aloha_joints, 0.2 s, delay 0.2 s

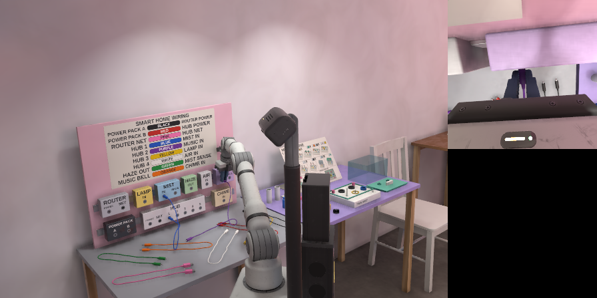R joints 66 49 46 8 70 -28, 398 -678 954, 23 -18 -96, -64 -77 0, 11. Torso joints 361. Base. Camera -231 1455 1691, 27 -93 -25, -96 -26 -6
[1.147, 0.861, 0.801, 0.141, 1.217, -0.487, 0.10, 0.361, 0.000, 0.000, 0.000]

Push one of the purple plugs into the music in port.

[1.140, 0.905, 0.722, 0.139, 1.240, -0.474, 0.00, 0.361, 0.000, 0.000, 0.000]
